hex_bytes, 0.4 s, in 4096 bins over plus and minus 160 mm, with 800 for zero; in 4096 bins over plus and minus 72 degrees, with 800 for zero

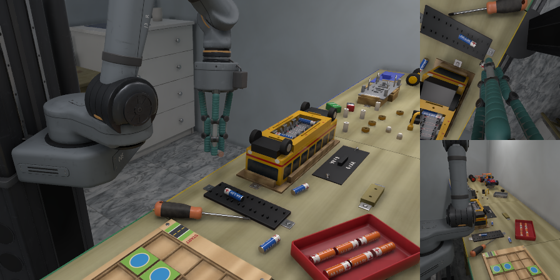R 9 362 729, -3 98 -21, -87 -13 -48, 21. Base. Camera 461, 0 42 91, 100 0 0

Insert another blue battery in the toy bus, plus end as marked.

8B13AF4EB7D67FD6F7FFF800800800
